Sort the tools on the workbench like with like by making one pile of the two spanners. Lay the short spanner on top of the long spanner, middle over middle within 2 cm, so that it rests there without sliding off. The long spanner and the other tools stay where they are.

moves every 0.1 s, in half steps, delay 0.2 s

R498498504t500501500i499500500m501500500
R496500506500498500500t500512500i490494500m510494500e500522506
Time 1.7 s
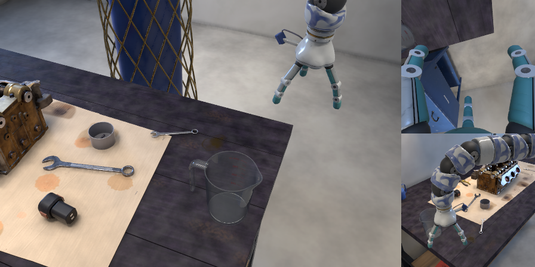C544 R566644441500600500592500539142t500418647i571541647m429541647e520559488

R488504507500496500500e499550518
R480508505500492500500t500511499i491495499m509495499e493562520
R474512502498490500500t500507499i491495499m509495499e487558515
R464518502498484500500t500506500i490495500m510495500
R454524503500480500500t500505500i490494500m510494500
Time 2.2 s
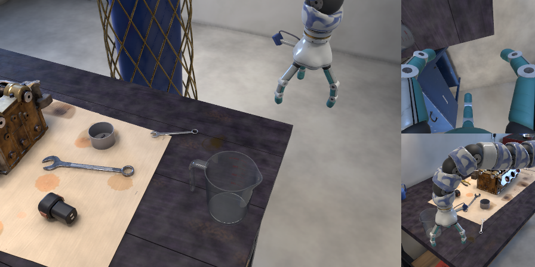C544 R564645442500600500591500542122t500431647i560535647m440535647e520567491

R444532505500476500500t500506500i489494500m511494500
R436534504500472500500t500507500i490494500m510494500
R426544504500466502500t500508500i490494500m510494500
R426542504500466502500t500508500i490494500m510494500
R436538504500470500500t500508500i490494500m510494500
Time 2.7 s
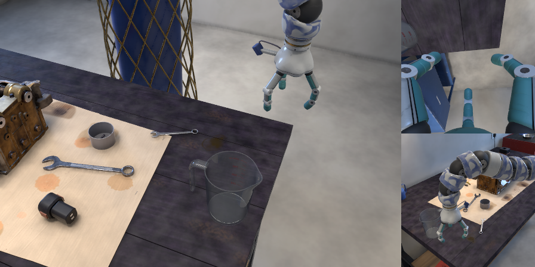C544 R553651442500600500583500556092t500441646i545526647m455526647e512583492

R442532503500474500500t500509500i490494500m510494500e454542503
R446532505502476502500t500509500i490494500m510494500e456532503
R442530505500474500500t500512500i490494500m510494500e450528503
R428534506500468500500t500512500i489494500m511494500e436532502
R418538509500464500500t500512500i489494500m511494500e420536505
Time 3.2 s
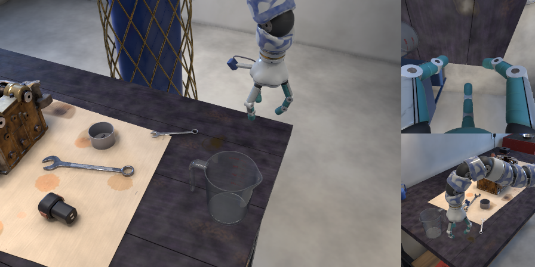C544 R541659442500600500570500572062t500454647i531518647m469518647e501596493

R409538513500460500500t500512500i495497500m505497500e404538506
R401538518500456500500t500512500i495497500m505497500e392534506
R393540526500454502500t500512500e382530511
R394530528500454502500t500503499i493496498m507496498e378518511
R392524535500454502500t500499500i499499500m501499500e370518508
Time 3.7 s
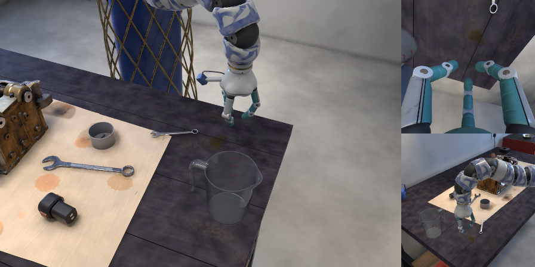C544 R522668444501600500547500588033t500473647i520512647m480512647e482605494

R394520538500454500500t500504499i495497498m505497498e364520502
R392522543500454500500t500511497i490494495m510494495
R392530545502454502500t500501500i502501500m498501500
R394542542504454502500t500499501i505503502m495503502
R406544540502456502500
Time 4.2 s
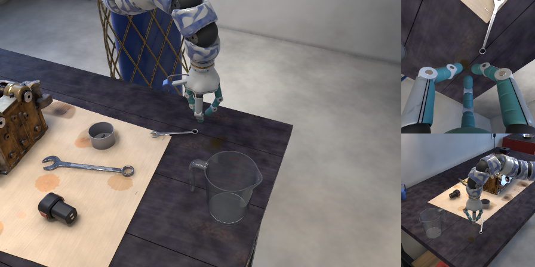C544 R502671451501600498519501598018t500480645i514508645m486508645e454609495

R426550531502462500500t500500501
R449552523502470500500
R471546514
R488532507500492500500
hold
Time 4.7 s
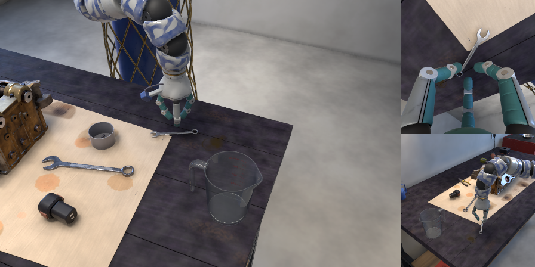C544 R483682458500600500488500599026t500479647i518511647m482511647e433616499

hold
hold
R500500502
hold
hold
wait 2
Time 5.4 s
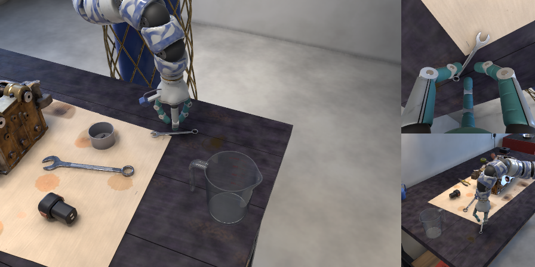C544 R482686458500600500486500599026t500479647i518511647m482511647e432619500

R502496504
hold
hold
R500498504
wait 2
R498506502
R494514502
R494524502
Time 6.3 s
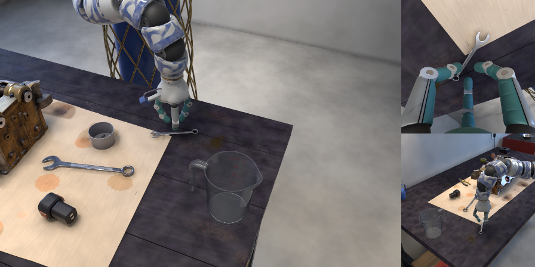C544 R483686459500600500486500599026t500479647i518511647m482511647e432619500

R494530504500502500500
R496532504
R498528504
R500520502
R502512502
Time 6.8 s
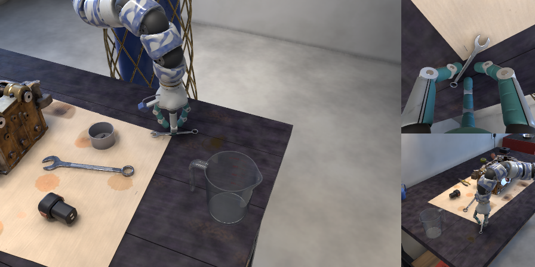C544 R481691459500600500487500599026t500479647i518511647m482511647e431621501

hold
hold
hold
Rt500505500i495497500m505497500
hold
Rt500505500
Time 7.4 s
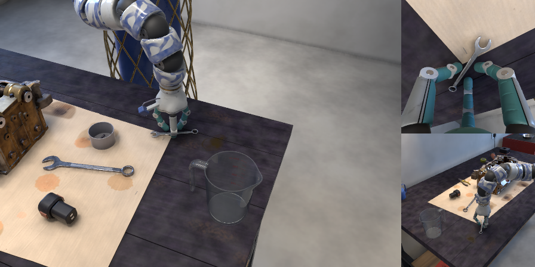C544 R481694459500600500487500599026t500479647i518511647m482511647e432623502

Rt500505500i495497500m505497500
Rt500505500i495497500m505497500
Rt500505500i495497500m505497500
Rt500505500i495497500m505497500
Rt500505500i495497500m505497500
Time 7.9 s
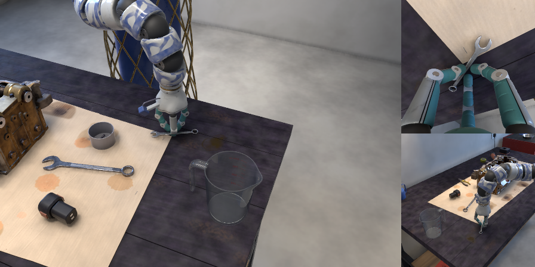C544 R481694459500600500487500599009t500488647i511506647m489506647e432623502

Rt500505500i495497500m505497500
Rt500502500i498499499m502498499
Rt500508495i488493491m512492491
Rt500519489i476486482m524485482
Rt500524484i470482474m530482474
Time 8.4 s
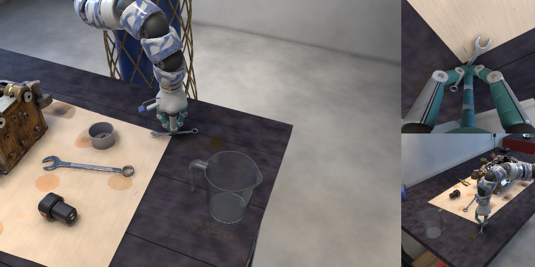C544 R481693459500600500487500599000t500492647i507505648m493505648e432623502

Ri471482475
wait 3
R500490502
R500480502
R500460502
R494442500498502500500
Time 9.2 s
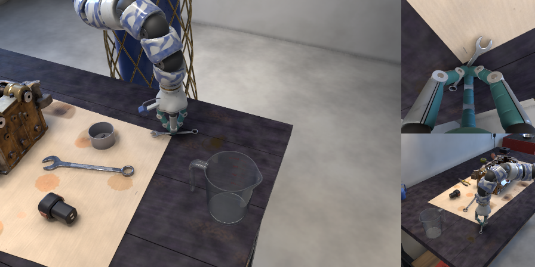C544 R481693459500600500487500599000t500493647i505505646m495504647e431623502

R477428489500506500500
R459424478500510500500e467446480
R431436458500512500500
R413454445500514500500
R398476436500514500500
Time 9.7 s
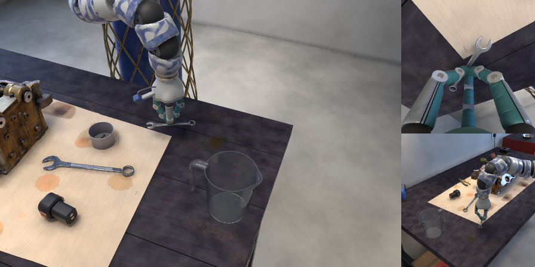C544 R478682457500600499489501599000t500493647i505505646m495504647e428617499

R392488432500514500500
R388496431500516502500
R388498433500516502500
R388500433500516502500
R388502435498514500500
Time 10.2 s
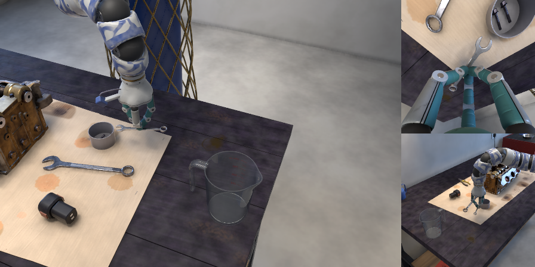C544 R460677445501600500498500600000t500493647i505505646m495504647e417610495

R392506436498514500500
R398514440498514502500e480516473
R421524453
R440536466
R465536482
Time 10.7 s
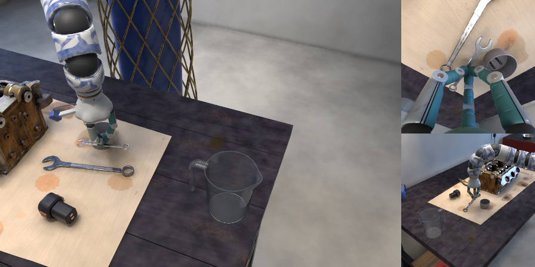C544 R434678429501600500510500599000t500493647i505505646m495504647e411609491

R484530493
hold
R500508500
hold
hold
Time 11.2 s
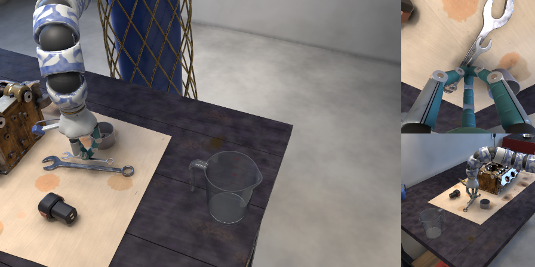C544 R426685425500600500512500599000t500493647i505505646m495504647e411614489

hold
hold
R496506504
R492514504
R490524505
R494526504
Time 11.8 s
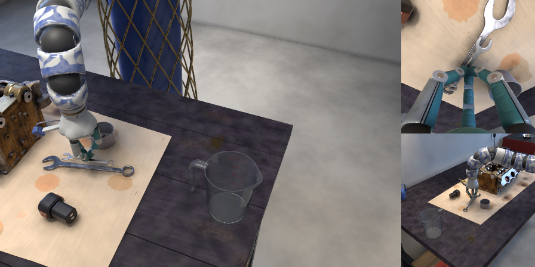C544 R426685424500600500512500599000t500493647i505505646m495504647e411614489

R498522504
R500516504
hold
hold
R502498502500500500500
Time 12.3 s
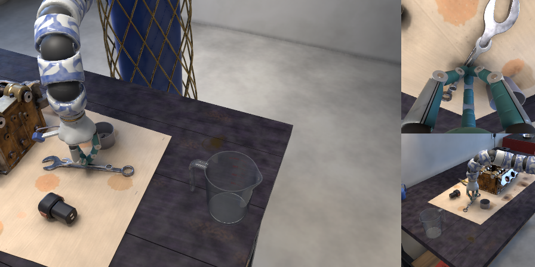C544 R425690424500600500512500599000t500493647i505505646m495504647e411617489

hold
hold
hold
R500498504t500521487i475484479m525484479
Rt500507494i490492490m511493490
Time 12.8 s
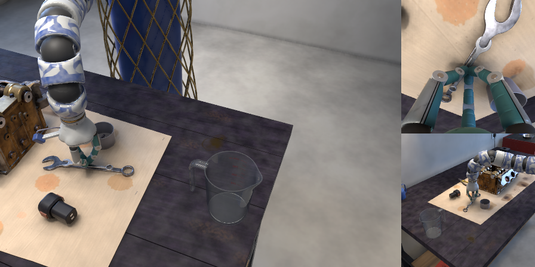C544 R425691424500600500512500599000t500493647i505505647m495504647e411617489

Rt500490499i508503498m492503498
Rt500487499i515507500m485507500
Rt500483501
Rt500490501m490506502
Rt500496501
hold
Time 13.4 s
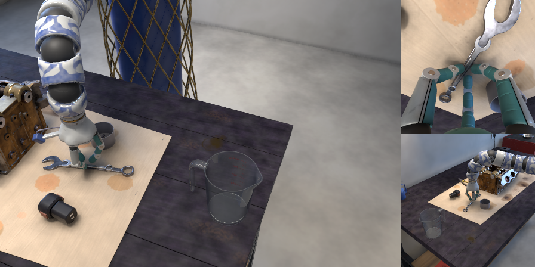C544 R425691425500600500512500599015t500483645i513507645m487507645e411617490

R500494502
R500486502
R500474502
R502460502
R502444504
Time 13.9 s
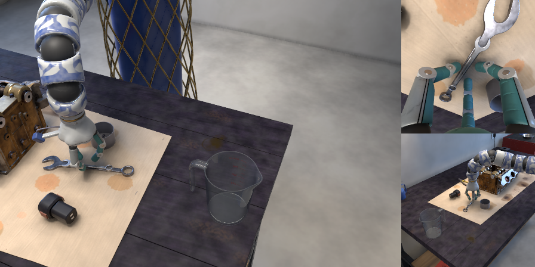C544 R425690425500600500512500599030t500477647i520511646m480511647e411617489

R500428504
R500420502
R500418500
R500428502e487470487
R498444502
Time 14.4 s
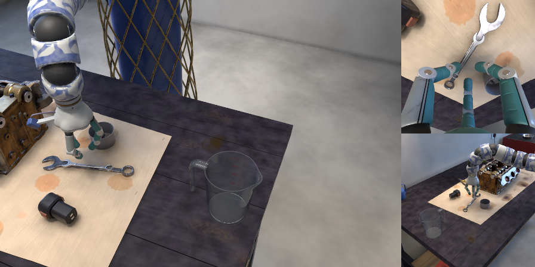C544 R425677425500600499512501599030t500477647i520511646m480511647e408611489

R500464502
hold
hold
hold
hold
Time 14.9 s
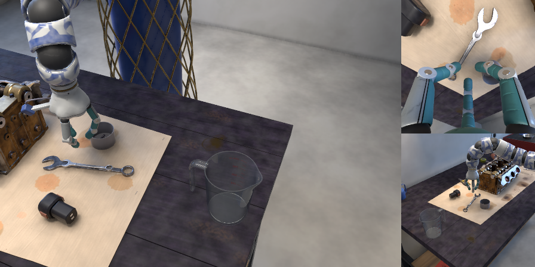C544 R425669425500600500512500599030t500477647i520511646m480511647e406606487

hold
hold
hold
hold
hold
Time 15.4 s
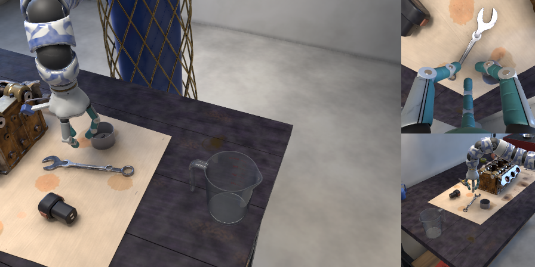C544 R425669425500600500512500599030t500477647i520511646m480511647e406606487

hold
hold
hold
hold
hold
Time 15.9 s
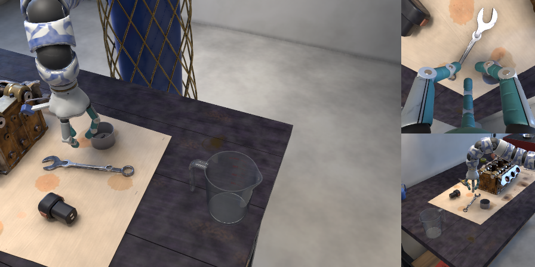C544 R425669425500600500512500599030t500477647i520511646m480511647e406606487

done
